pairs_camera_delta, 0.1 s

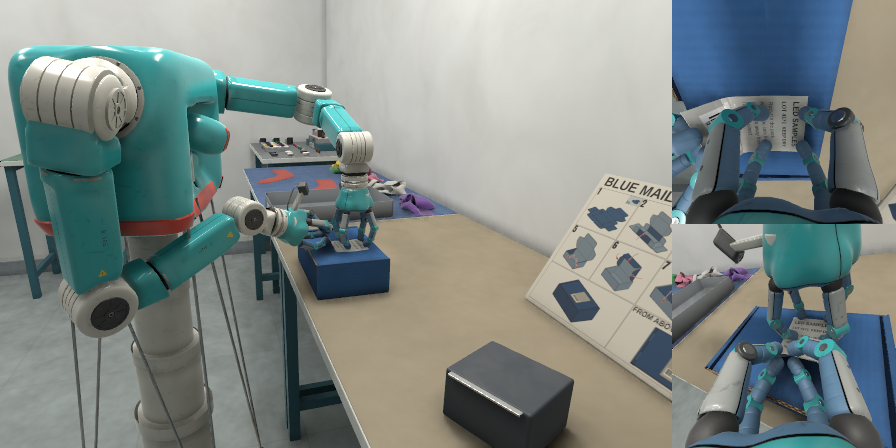R -31 20 1016, 69 17 70, 12 93 -34, 13, tips 0 -11 123, 14 0 120, 0 15 125, -9 0 119. L 42 37 1030, 1 96 29, 51 -26 82, 46, tips 0 30 123, 30 0 124, 0 -30 124, -29 0 123. Base. Camera 1229, 0 -96 -29

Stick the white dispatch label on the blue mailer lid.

R: position x=-12 y=-4 z=-5 rotation rx=+0.0 ry=+0.0 rz=-0.1 grip=-10 thumb thumb_x=+0 thumb_y=+1 thumb_z=-1 index index_x=-2 index_y=+0 index_z=-1 middle middle_x=+0 middle_y=-9 middle_z=-5 ring ring_x=+1 ring_y=+0 ring_z=+0 | L: position x=-2 y=+8 z=+4 rotation rx=+0.5 ry=+0.2 rz=-0.1 grip=+8 thumb thumb_x=+0 thumb_y=+0 thumb_z=+0 index index_x=+8 index_y=+0 index_z=+2 middle middle_x=+0 middle_y=-8 middle_z=+2 ring ring_x=+0 ring_y=+0 ring_z=+0 | base forward=+0 left=+0 turn_left=+0.0
